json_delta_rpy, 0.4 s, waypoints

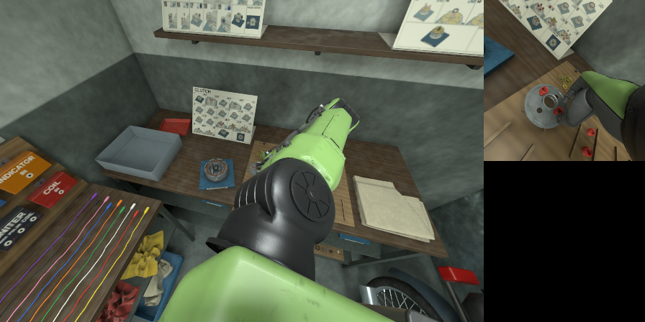R 179 -597 57, -2 -1 -100, 40 -92 0, 14, tips 15 27 124, 15 68 125, 7 43 74, -10 40 66. Base. Head -66 52. Camera 81 -69 783, 25 -56 -79, -91 -41 0

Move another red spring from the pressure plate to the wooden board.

{"arm": {"position": {"x": -1.1, "y": 0.1, "z": -14.2}, "rotation": {"roll": 0.4, "pitch": -0.7, "yaw": 0.5}, "thumb": {"thumb_x": -0.1, "thumb_y": 0.1, "thumb_z": 0.0}, "index": {"index_x": 0.3, "index_y": -1.1, "index_z": 0.5}, "middle": {"middle_x": -0.1, "middle_y": 0.0, "middle_z": -0.2}, "ring": {"ring_x": 0.0, "ring_y": 0.0, "ring_z": 0.1}}}
